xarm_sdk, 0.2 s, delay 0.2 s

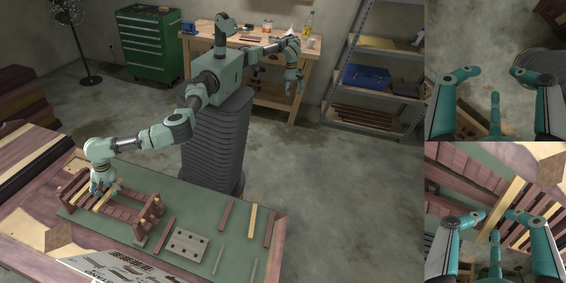R -43 -771 176, -12 -5 -99, -97 -18 13, 41, tips 0 -29 147, 25 14 147, -25 14 147. L 386 238 274, 26 -5 -97, -14 -99 2, 59, tips 0 37 146, 33 -19 147, -33 -19 147. Base. Camera 600 -1051 969, -37 64 -67, 85 52 3
right.set_servo_cartesian([-42.9, -770.8, 175.8, 172.5, -1.5, -79.3])
right.set_gripper_position(247)
right.move_thumb(0.0, -28.7, 147.0)
right.move_index(24.8, 14.5, 147.0)
right.move_middle(-24.7, 14.3, 146.9)
left.set_servo_cartesian([385.7, 238.0, 273.6, 179.1, -15.1, -7.8])
left.set_gripper_position(354)
left.move_thumb(0.0, 37.3, 146.2)
left.move_index(32.8, -18.8, 146.7)
left.move_middle(-32.8, -18.8, 146.7)
base.move(0.0, 0.0, 0.0)

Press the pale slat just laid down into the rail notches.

right.set_servo_cartesian([-45.7, -700.8, 186.1, 182.8, -21.6, -79.1])
right.set_gripper_position(251)
right.move_thumb(0.0, -28.9, 147.0)
right.move_index(25.2, 14.8, 147.3)
right.move_middle(-25.0, 14.6, 146.8)
left.set_servo_cartesian([385.6, 238.7, 273.4, 179.1, -15.1, -7.8])
left.set_gripper_position(357)
left.move_thumb(0.0, 37.5, 146.3)
left.move_index(32.9, -18.8, 146.8)
left.move_middle(-32.9, -18.8, 146.8)
base.move(-0.1, 0.0, 0.0)
